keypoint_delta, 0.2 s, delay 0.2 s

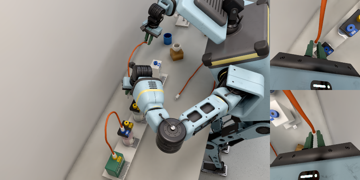R -32 894 1122, -31 95 2, -81 -27 53, 14. L -140 895 740, -40 88 25, 92 38 13, 14. Base. Camera 1103, -9 76 64, 99 12 0

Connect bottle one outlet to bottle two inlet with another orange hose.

R511497417459483471485492461 L517502433471473536498485532 B500500500
